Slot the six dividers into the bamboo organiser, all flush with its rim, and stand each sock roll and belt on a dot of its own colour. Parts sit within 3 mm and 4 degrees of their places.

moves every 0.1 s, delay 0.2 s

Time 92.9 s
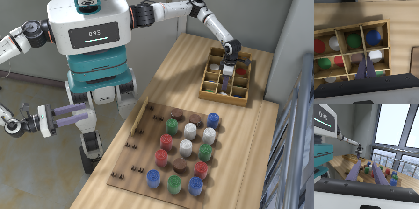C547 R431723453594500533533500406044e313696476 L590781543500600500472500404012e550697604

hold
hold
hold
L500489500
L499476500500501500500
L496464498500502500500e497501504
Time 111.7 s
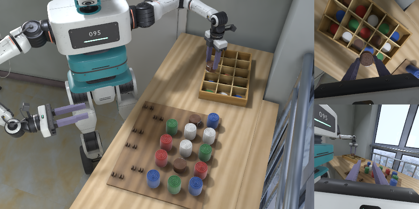C547 R431723453594500533533500406044e313696476 L574755563500600499544500410055e532696624

L510515518501498499500
L504511508
hold
hold
hold
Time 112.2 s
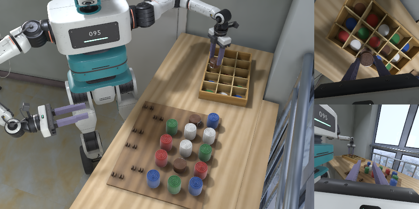C547 R431723453594500533533500406044e313696476 L580761576500600500548500413055e526697628

L500502500498499503500
L499505499496499506500
L499508499496498508500
L499510499496498508500
L499515499496498507500
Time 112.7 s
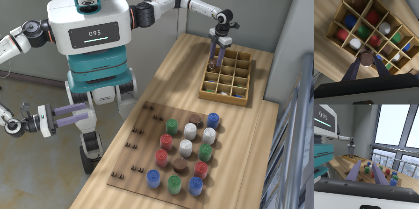C547 R431723453594500533533500406044e313696476 L580763576494600496549500413055e526698627

L499519500496499505500e503508496
L499518500498499503500e501509497
L499513500
L500508500
L500504500
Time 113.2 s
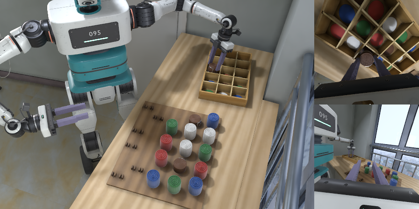C547 R431723453594500533533500406044e313696476 L579772575483598490552500415055e529701625

L501503500
L501503500
L501502501
L502501502500500499500
L502501502502500496500
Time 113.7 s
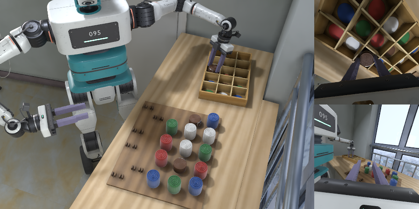C547 R431723453594500533533500406044e313696476 L579774575484598490552500415055e529701625

L501502501505500492500
L500503500507500489500
L500503500506500490500e494498504
L500502499503500495500
hold
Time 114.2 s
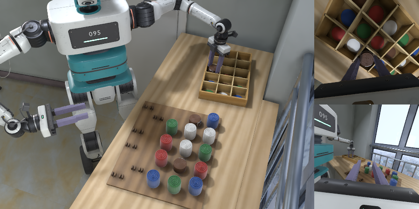C547 R431723453594500533533500406044e313696476 L580775576497600498552500414055e526700626

hold
hold
L500503500500500500490
L499506499
L499508499
L500507500
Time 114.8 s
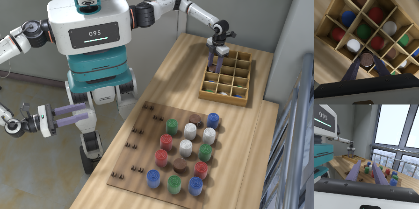C547 R431723453594500533533500406044e313696476 L580776576500600500552500414055e526700627

L500504500
L500501500
hold
hold
hold
hold
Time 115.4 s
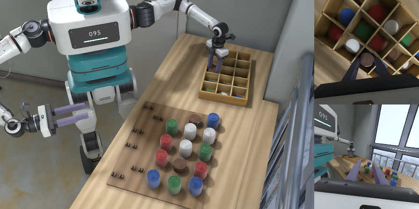C547 R431723453594500533533500406044e313696476 L580779576500600500552500415054e526701627

L500501500500500500510
L500501500500500500503
hold
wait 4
L500494500
L500490500e498501501
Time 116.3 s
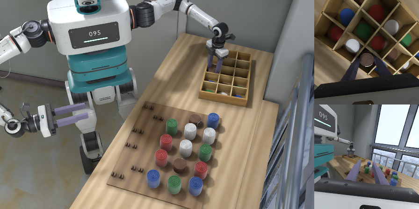C547 R431723453594500533533500406044e313696476 L580779576500600500552500415057e526701627

L500492500
hold
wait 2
L500501500500500500492
hold
hold
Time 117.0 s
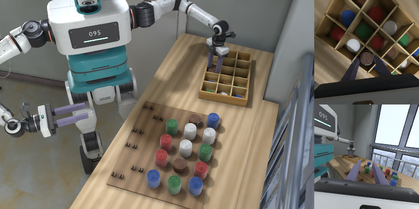C547 R431723453594500533533500406044e313696476 L580776576500600500552500415057e525701627

hold
hold
hold
L501497500
L501494500
L500490500
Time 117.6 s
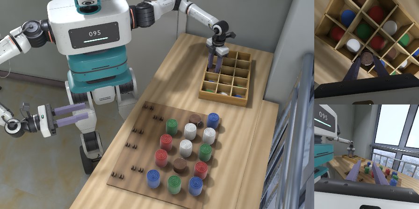C547 R431723453594500533533500406044e313696476 L580777576500600500552500415049e525701627

L499487500
L500488500
hold
hold
hold
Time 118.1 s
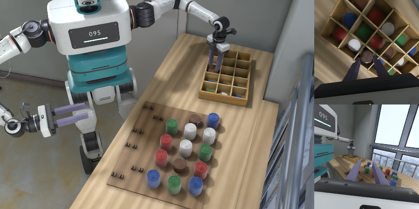C547 R431723453594500533533500406044e313696476 L580771576500600500552500415049e525699627

L499489499500500500518
L498478495e501498500
L494474481500501500500e509498495
L491474466500502500500e518497489
L488479456500502500500e524496484
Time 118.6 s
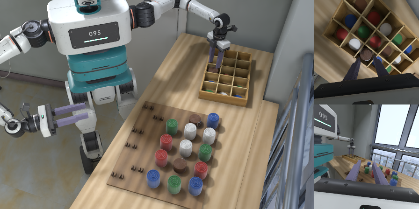C547 R431723453594500533533500406044e313696476 L579765574500600500552500415049e526698627

L486486451500502500500e528495480
L484491450500502500500e530495476
L483494449500502501500e531494473
L483496449500502501500e531491470
L482497449500503500500e530489467
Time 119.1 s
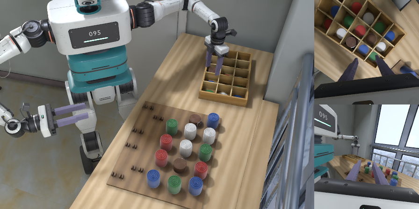C547 R431723453594500533533500406044e313696476 L571756548500600500548500412067e539696618

L481499450499503500500e528488463
L481501450499502500500
L481502450499502500500
L480503450499502501500
L479506452500502501500
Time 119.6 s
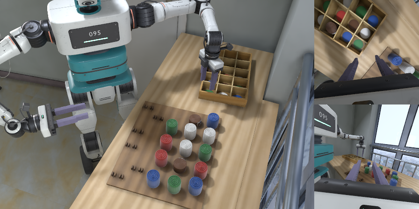C547 R431723453594500533533500406044e313696476 L561755520501600500544500410067e555689598

L478509452499503500500
L479512454
L480514458499502500500e504488451
L485516468
L491515479499501500500
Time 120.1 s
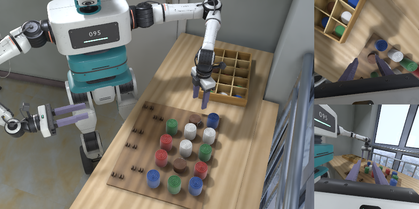C547 R431723453594500533533500406044e313696476 L549760494500600501541500409067e564681570

L496510491
hold
hold
hold
L501502501500504500500
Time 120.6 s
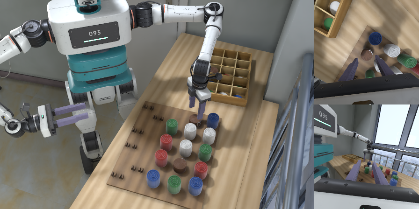C547 R431723453594500533533500406044e313696476 L545765487500600500540500408067e564679557

L501506501500508500500
L500518501500508500500
L500528500500506500500
L501528500
L500522500499501500500
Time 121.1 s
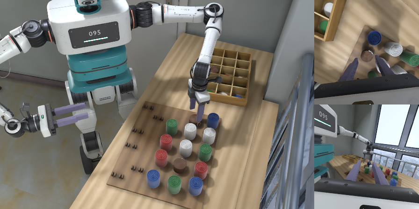C547 R431723453594500533533500406044e313696476 L546771487500600500530500405067e564680557

L500512500
hold
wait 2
L500500500500500500484
hold
hold
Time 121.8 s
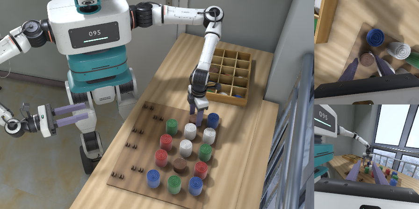C547 R431723453594500533533500406044e313696476 L546779487500600500528500404067e564682554

hold
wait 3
L499500500500500500496
hold
L500500500
hold
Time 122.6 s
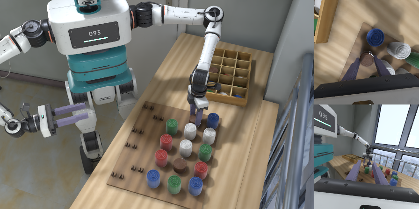C547 R431723453594500533533500406044e313696476 L546779487500600500528500404055e564682554

L500494500
L500484500
L500470500
L500458500e500489510
L505456507501499500500e500488515
L514463519501498500500
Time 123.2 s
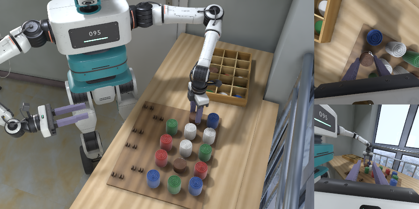C547 R431723453594500533533500406044e313696476 L546772487500600499528499404055e564681557

L522476531500497500500
L528488539500496500500
L530496542501496500500
L531499543501496500500
L531500543501496500500
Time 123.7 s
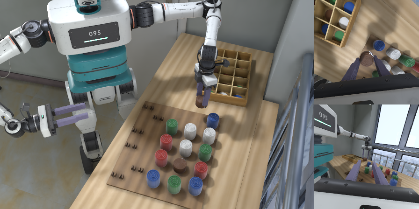C547 R431723453594500533533500406044e313696476 L555755499500600499533499405055e563681574

L531500543500496500500
L531500543500496500500
L530500543501496500500e483514531
L530500542501496499500e484514525
L531501542501496499500e484511523
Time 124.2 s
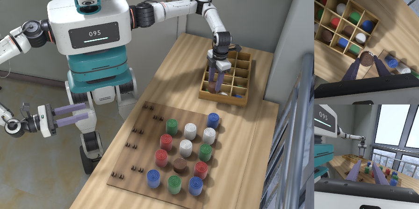C547 R431723453594500533533500406044e313696476 L572755523499600499540499408055e556689597

L530503542501496500500
L529506541500496500500
L524510533500497499500
L516515521501498499500
L508513510e498503502
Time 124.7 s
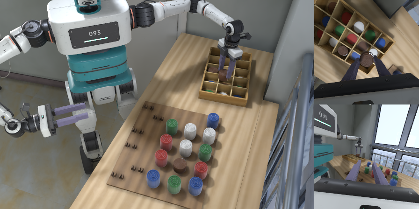C547 R431723453594500533533500406044e313696476 L588756546499600499547500411055e547694609

L503506503
hold
hold
hold
hold
